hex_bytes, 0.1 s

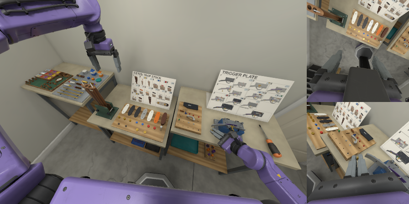R 355 574 255, -29 52 80, 71 -44 55, 8. L -215 272 440, 0 100 0, 100 0 -9, 94. Base. Camera 1529, 0 77 64, 100 0 0

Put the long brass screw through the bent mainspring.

7C38357E072A87785BFFF800800800800800800000800800800
